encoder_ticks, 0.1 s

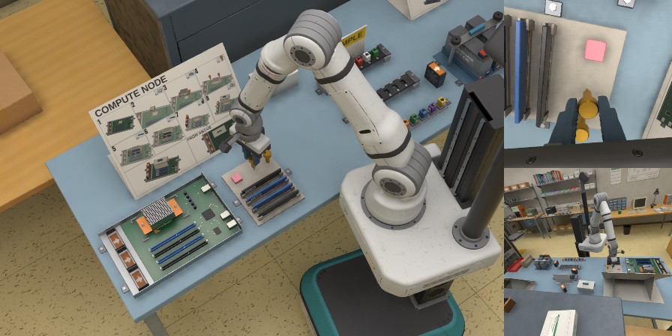R joints 47 31 127 0 23 -76, 345 -302 70, 0 0 -100, 49 -87 0, 23. Torso joints 585. Base. Camera 578 657 1558, -13 -52 -84, -94 33 -6
2580,2396,3489,2051,2306,1180,23,585,0,0,2048

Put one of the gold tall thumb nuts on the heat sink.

2554,2362,3469,2038,2361,1155,17,585,0,0,2048
